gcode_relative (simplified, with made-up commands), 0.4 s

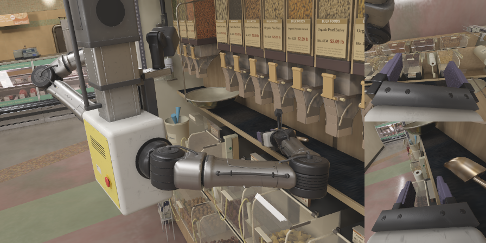R 584 -50 471, 30 93 -20, 95 -30 1, 50. L 150 380 716, 0 0 -100, 49 87 0, 94. Base. Camera -319 -1004 995, 45 83 -32, 86 -50 -10

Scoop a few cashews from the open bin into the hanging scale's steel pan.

T1 G91 G1 X40.9 Y-6.5 Z-7.4 A-0.4 B-3.6 C4.8 S50.0
